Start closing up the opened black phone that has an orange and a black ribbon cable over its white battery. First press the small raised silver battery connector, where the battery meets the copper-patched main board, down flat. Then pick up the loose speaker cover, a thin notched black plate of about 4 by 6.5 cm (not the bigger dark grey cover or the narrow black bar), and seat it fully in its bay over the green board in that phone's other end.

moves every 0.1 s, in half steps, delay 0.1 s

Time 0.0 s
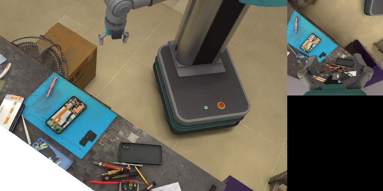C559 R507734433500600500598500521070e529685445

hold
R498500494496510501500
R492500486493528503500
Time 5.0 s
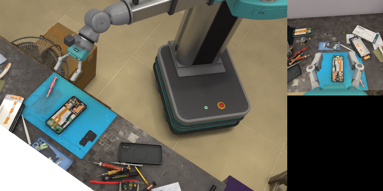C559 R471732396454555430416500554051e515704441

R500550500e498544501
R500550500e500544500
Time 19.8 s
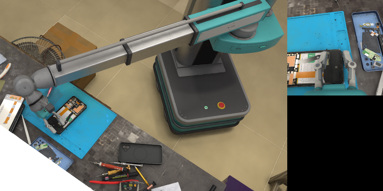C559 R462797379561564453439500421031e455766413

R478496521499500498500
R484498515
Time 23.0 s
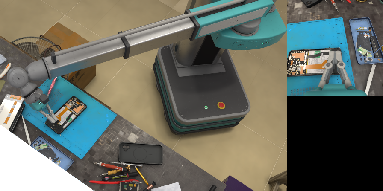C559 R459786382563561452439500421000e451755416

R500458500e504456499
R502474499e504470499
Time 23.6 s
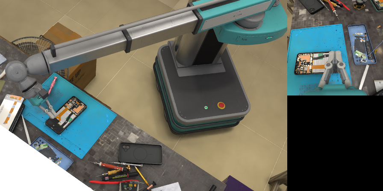C559 R459779382562563452439500421000e451748416

R507500506500500500540
R514500510500500500540
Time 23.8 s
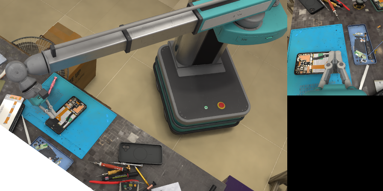C559 R459779382562563452439500421000e451749416

R520498514500500500540
R521500516500500500540
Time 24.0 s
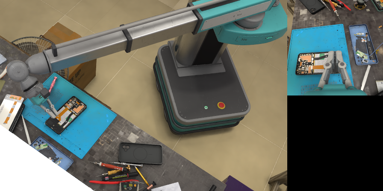C559 R461779384562563452439500421008e454749418

R518500514500500500540
R517500511500500500540
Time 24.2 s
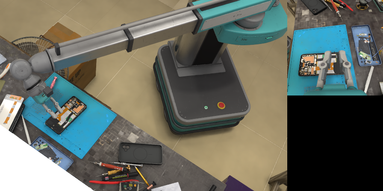C559 R463779386562563452439500421024e456749419

R511500506500500500540
R503500503500500500533
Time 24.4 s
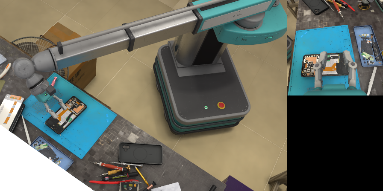C559 R465779386562563452439500421038e457749420

hold
hold
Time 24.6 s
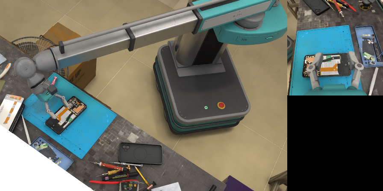C559 R465779387562563452439500421055e458749420

hold
hold
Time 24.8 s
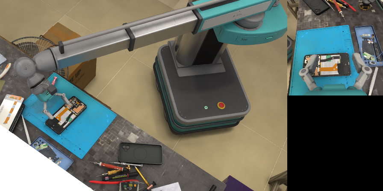C559 R465779387562563452439500421070e458749420

hold
hold
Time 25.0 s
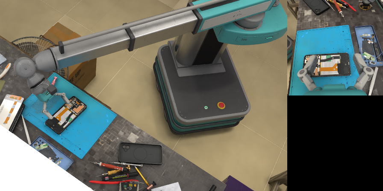C559 R465779387562563452439500421070e458749420

hold
hold
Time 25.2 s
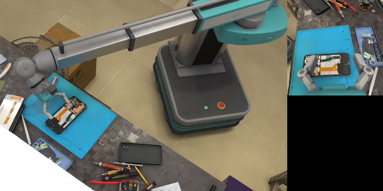C559 R465779387562563452439500421070e458749420

hold
hold
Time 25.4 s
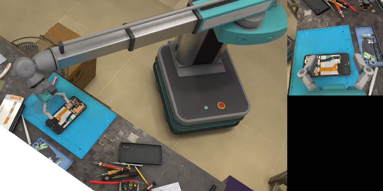C559 R465779387562563452439500421070e458749420

hold
hold
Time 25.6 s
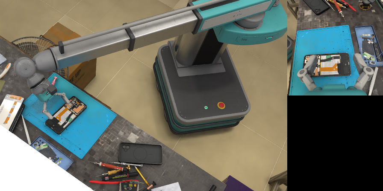C559 R465779387562563452439500421070e458749420

done
